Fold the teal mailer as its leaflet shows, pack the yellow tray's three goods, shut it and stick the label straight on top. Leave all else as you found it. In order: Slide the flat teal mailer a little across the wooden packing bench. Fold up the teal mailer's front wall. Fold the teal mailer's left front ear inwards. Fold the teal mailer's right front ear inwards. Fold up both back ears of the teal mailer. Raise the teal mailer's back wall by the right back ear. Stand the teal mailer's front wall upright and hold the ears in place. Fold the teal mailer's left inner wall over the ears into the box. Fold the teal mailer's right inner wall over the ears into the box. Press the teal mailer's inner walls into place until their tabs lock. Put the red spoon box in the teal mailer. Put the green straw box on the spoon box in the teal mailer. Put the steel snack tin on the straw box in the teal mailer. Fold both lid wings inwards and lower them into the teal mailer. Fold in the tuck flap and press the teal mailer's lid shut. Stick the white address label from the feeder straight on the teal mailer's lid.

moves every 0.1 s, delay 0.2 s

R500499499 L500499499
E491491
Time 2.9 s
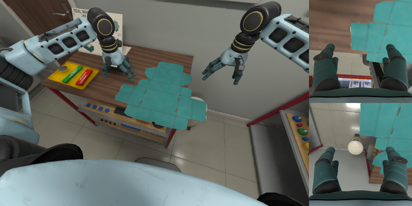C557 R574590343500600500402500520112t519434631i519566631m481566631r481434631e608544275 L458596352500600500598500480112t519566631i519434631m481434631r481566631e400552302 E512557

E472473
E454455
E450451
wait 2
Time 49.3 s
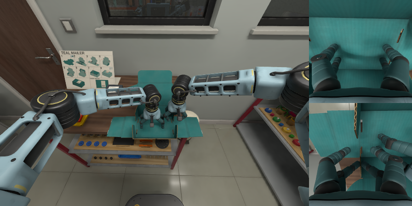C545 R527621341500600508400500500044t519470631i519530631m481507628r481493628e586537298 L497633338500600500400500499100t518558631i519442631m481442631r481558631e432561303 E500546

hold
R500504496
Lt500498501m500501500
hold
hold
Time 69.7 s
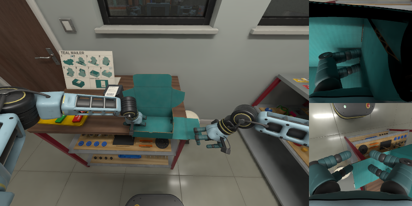C546 R556630307457590504411456513036t519474612i519526613m481526613r481474613e627555250 L475636342500595530400500502002t519515607i519496606m481495606r481513606e410554296 E500546

R502554499507508526500e497517506 Le501500501
R502554503507508525500e494524516
R503548513507509523500e491529524
R503538527506508521500
R501524536506507518500
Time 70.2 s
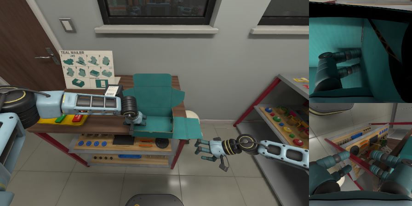C546 R556650306428568516434427516040t519472612i519528612m481528612r481472612e627562252 L475636342500595530400499502002t519515607i519497606m481495606r481513606e411553297 E500546

R500511538505505514500
R498503531504503509500
hold
hold
hold
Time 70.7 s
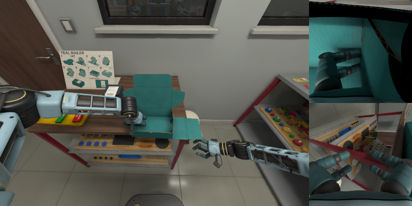C546 R556658317418551525451414515040t519472612i519528612m481528612r481472612e622572260 L475636342500595530400499502002t519515607i519497606m481495606r481513606e411553297 E500546

hold
Lt500490493i500511491r500487489
R499499500
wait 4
R499499501 L499504500501500500500
R499499502 L499503500502500502500
R499499504 L500502500502499503500
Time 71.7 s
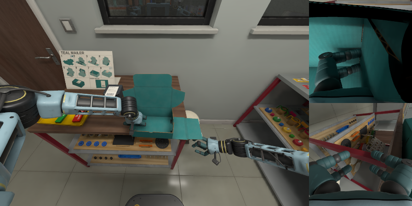C546 R556658319417550525452413515040t519472612i519528612m481528612r481472612e622572260 L475636342500595530400499502002t519515607i519496606m481495606r481513606e411553297 E500546

R499499506500499500500 L500501501502498504500
R500499507 L499501503501496503500
R500499507 L499501505501495502500
R500500507500499500500 L499501506501493501500e505507503
R500500507e497503504 L499502505502493501500e502512501
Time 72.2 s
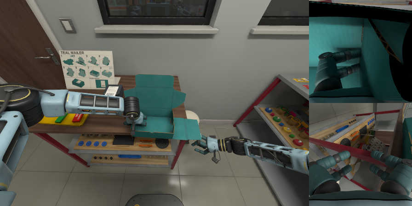C546 R556658321417550525452413514040t519472612i519528612m481528612r481472612e621572261 L475636342494595530400494499002t519515607i519496606m481495606r481513606e414552298 E500546

R499500506e497502506 L498503504e501513499
R499499505 L499505502501497500500
R499499503 Li500511493
hold
hold
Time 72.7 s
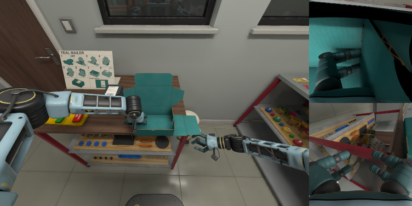C546 R556658324417550524452413514040t519472612i519528612m481528612r481472612e620573263 L475636344492595530400493493002t519515607i519497606m481495606r481513606e414556298 E500546

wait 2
R500491498
R500482497
R500473496500498500500
R499469497500496500500
R497463499500493500500
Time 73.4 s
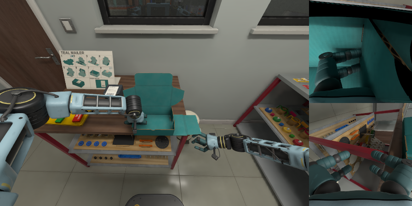C546 R556655323417550524452413514040t519472612i519528612m481528612r481472612e622570262 L475636344492595530400493494002t519515607i519497606m481495606r481513606e414556298 E500546

R495458499500490500500
R490454500500486500500
R486453500500483500500m500501500
R480453500500480500500 L499505500i500510494r500486488
R475454503500480500500
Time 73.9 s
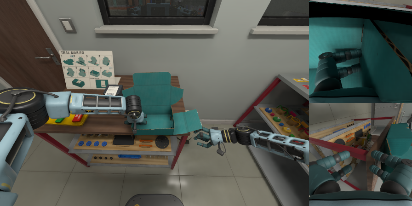C546 R554639323415550514450414508040t519472612i519528612m481528612r481472612e624563260 L475636344492595530400494493002t519515607i519496606m481495606r481514606e414556298 E500546

R467455515500484500500
R461458530500490500500
R457464544500496499500
R455469550500501497500e473490546
R455476539500505494500
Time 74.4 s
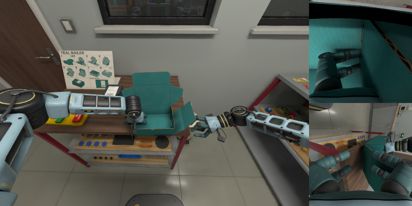C546 R543622327414550496450414497040t519472612i519528612m481528612r481472612e620560270 L474636344492595530400494493002t519515607i519496605m481495606r481514606e414556298 E500546

R455482523501506491500
R459492508501505484500
R464500502501503477500
R472508500500502472500
R479512500500501469500m500502501
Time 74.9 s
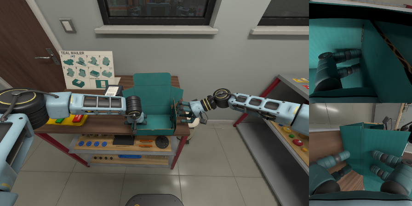C546 R526615339420560499440420500039t519472612i519528612m481528612r481472612e611553282 L474636344492595530400494493002t519515607i519496605m481495606r481514606e414556298 E500546

R486516499503503468500i500502501
R492518499506504467500e461460522
R497520501508505470500i500503502e463468518
R499521503509505474500m500501500e466479516
R500522505510504477500m500500499e467486515
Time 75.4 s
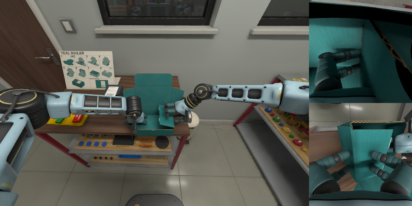C546 R520620339451587504413451500039t519472612i519527611m481528613r481472612e598538292 L475636344491595530401493493002t519515607i519497606m481495606r481513606e414556298 E500546

R500522506510503478500m500499500e467492515
R499521506511503478500e466496515
R499518506511502479500i500502501e468500514
R498515505511502481500e472505513 Li500509495m500512491r500486487
R492514501509499483500e494542512
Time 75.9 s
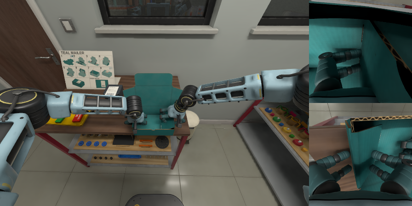C546 R521628341480596518402480500040t519472612i519528612m481528612r481472612e585534297 L475636344491595530401493493002t519515607i519496606m481495606r481513606e415556298 E500546

R498509503508500486500m500501500e514568506
R502504504506501491500e520562501
Re514539498
R503502504502502498500
hold
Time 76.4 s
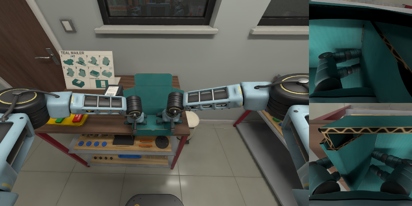C546 R520632343499596528400499499041t519472612i519529613m481528613r481472613e586551300 L474636344491595530401493493002t519515607i519496606m481495606r481513605e414556298 E500546

hold
hold
Ri500501500
Rt500503497m500497497r500503497
R501501500i500501500
R502502500t500503498i500500501
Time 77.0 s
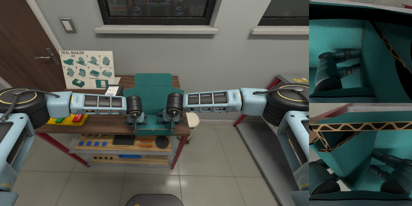C546 R521632343500596529400500500040t519473612i519529613m481528612r481472612e587553300 L475636344491595530401493493002t519515607i519496606m481495606r481513605e415556298 E500546

R502502500t500499501i500500501m500497499r500503499
R503502501m500496499r500504499
R503502501
R504502501i500500499m500494499r500502499
R505501500m500495500r500499500
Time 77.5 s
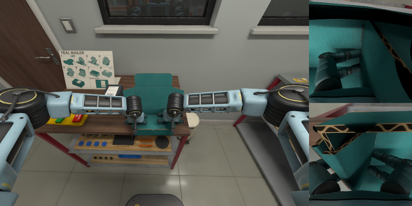C546 R522633343500596529400500500040t519473611i519529613m481523609r481477609e588553299 L475636344491595530401493493002t519515607i519496606m481495606r481513605e415556298 E500546

R505501500t500503499i500496499m500497498r500504498
R505500500t500509495i500486494m500490493r500512493
R505500500t500514491i500478488m500483486r500519487
R505500500t500512492i500479487m500482486r500517488
R504499499t500509494i500486489m500485489r500513492
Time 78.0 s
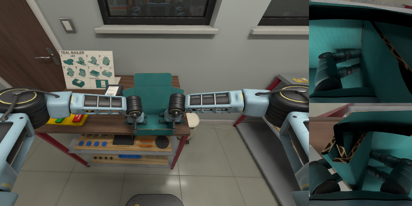C546 R524633344500596529400500500020t519482607i519518609m481515606r481486604e589553299 L475636344491595530400493493002t519514607i519496606m481495606r481513605e415556298 E500546

R504499499t500508494i500490490m500484491r500515493
Ri500494493 Lt500490492i500509496r500486486
Rt500508494i500493495m500484491r500516491
Rt500507495m500484489r500516490
Ri500492494m500483488r500516489
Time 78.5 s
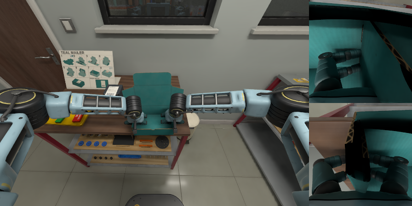C546 R525633343501596529400501501004t519489605i519509603m481509605r481491605e590553298 L475636344492595530400494493002t519514606i519496606m481495606r481513605e414556298 E500546

Rt500505496i500492493m500483487r500516488
Rr500516487
Rm500483486
hold
Rr500516486
R501500499t500505496
R501502499m500483485
R501505499t500504497
R500506500
R500506500
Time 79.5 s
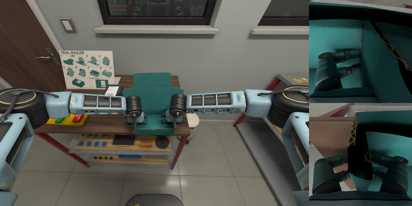C546 R525633343500595530400500500003t519490606i519509604m481509606r481492606e590553298 L475636344492595530400493493002t519514606i519496606m481495606r481513605e414556298 E500546

hold
Ri500492494r500516485
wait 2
R501504500500500499500t500502499i500496497m500490493r500510493 L499505500t500494496i500505498m500507495r500492493
R501505500500500498500t500501500i500499500m500499500r500501500 L499506500t500499500i500501500m500501500r500499500
R502506500500500496500t500498500i500502500m500502500r500498500 Lt500502500i500498500m500498500r500502500
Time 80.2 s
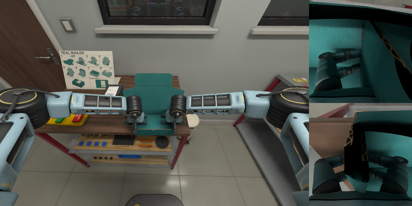C546 R525635344500595530400500501003t519490606i519509604m481509605r481491605e590554299 L475636344491595530401493493002t519515606i519496606m481495606r481513605e415556299 E500546

R503507500500500494500t500496500i500504500m500504500r500496500 L499507500t500504500i500496500m500496500r500503500
R504508500501500493500t500492501i500508501m500508501r500491501 L498509500t500506501i500488502m500488501r500506501
R505508501501500492500t500492502i500510504m500510503r500489503 L498509500t500507501i500482502m500484502r500508502
R504509501502500492500t500494502i500510504m500509503r500492502 L498509500t500503501i500480504m500489502r500506503
R503511501i500505503m500504502r500496502 Lt500499501i500481505r500501502
